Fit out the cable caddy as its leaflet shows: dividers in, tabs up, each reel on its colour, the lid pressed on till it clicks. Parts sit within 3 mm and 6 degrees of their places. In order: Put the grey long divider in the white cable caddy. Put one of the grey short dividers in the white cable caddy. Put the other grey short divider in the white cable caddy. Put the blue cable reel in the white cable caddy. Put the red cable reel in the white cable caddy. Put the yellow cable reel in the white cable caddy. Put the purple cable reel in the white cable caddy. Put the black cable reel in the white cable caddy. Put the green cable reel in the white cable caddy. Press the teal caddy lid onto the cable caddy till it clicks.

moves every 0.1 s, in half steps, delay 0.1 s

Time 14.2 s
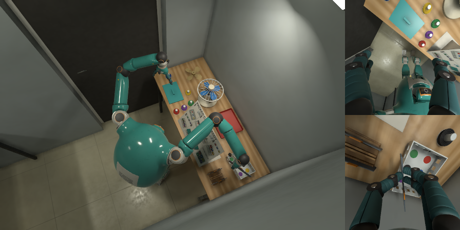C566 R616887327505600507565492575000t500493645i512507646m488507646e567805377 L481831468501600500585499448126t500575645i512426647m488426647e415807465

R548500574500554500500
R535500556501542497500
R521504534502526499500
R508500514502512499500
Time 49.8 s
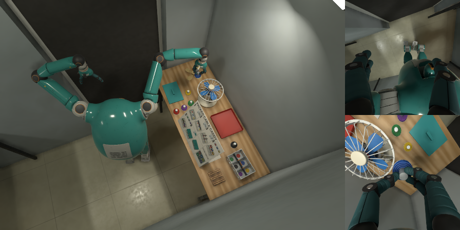C566 R550845490497600501409496540009t500486645i512512646m488513646e478792478 L353832459501600500600499507126t500575645i512426647m488426647e284796443

B479484490
B472479487
B466475484
B461472481
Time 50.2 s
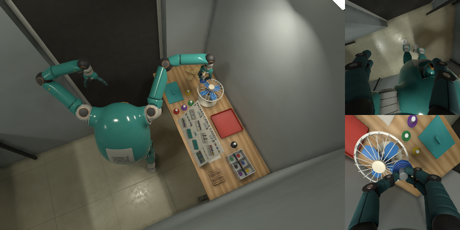C566 R562845475497600502410496543009t500486645i512512646m488513646e488793468 L363832451501600500600499504126t500575645i512426647m488426647e292796438

B457469480
B454467479
R502500498 B452466478
B452466477
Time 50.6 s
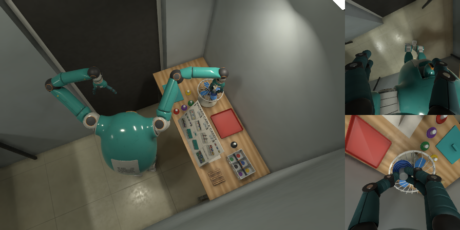C566 R582845446497600502413496549009t500486645i512512646m488513646e507793445 L382831434501600500600499498126t500575645i512426647m488426647e310796427

B452466477
B454467478
B457469480
B462472482
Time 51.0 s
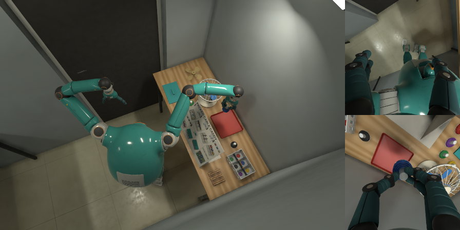C566 R601845414497600502416496555009t500486645i512512646m488513646e526793417 L401831415501600500600499491126t500575645i512426647m488426647e328796413

B467475484
B473480487
B479485490
B486490493
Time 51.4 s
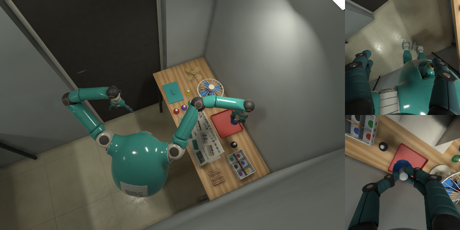C566 R613846391497600503419496558009t500486645i512512646m488513646e539792397 L413831402501600500599500486126t500575645i512426647m488426647e341796402

B493495497
hold
hold
hold
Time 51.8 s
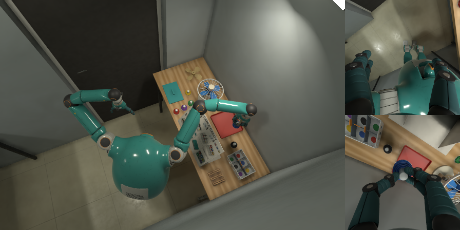C566 R615845387497600502419496559009t500486645i512512646m488513646e542792391 L415831400501600500599499486126t500575645i512426647m488426647e345796399

hold
hold
hold
hold
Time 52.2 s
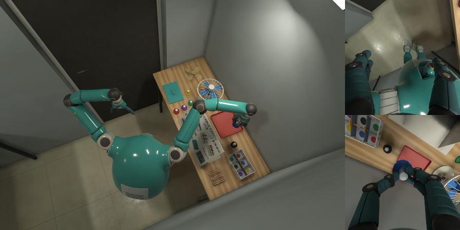C566 R615845387497600502419496559009t500486645i512512646m488513646e542793392 L415831400501600500599499486126t500575645i512426647m488426647e344796399

R508512485
R517528465
R526544446500502500500
R531552433
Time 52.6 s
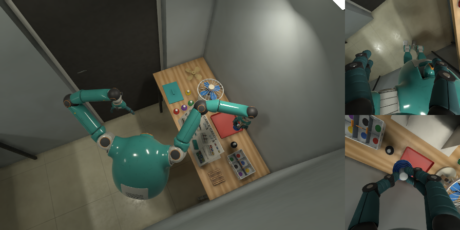C566 R617850382497600502419496559009t500486645i512512646m488513646e544793391 L415831400501600500599499486126t500575645i512426647m488426647e345796399

R534556428
R534558428500502498500
R534558428
R534556426500502500500t500513494i500493498m500488495
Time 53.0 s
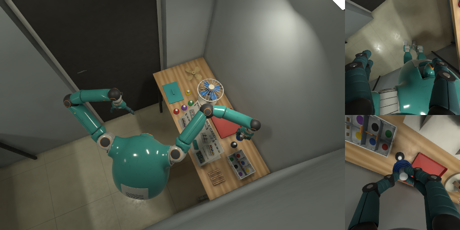C566 R624862367497600502420496560009t500486645i512512646m488513646e553797387 L415831400501600500599499486126t500575645i512426647m488426647e345796399

R534556426t500512495m500489496
R534556428
R534558428500502498500e549520459
R534558428
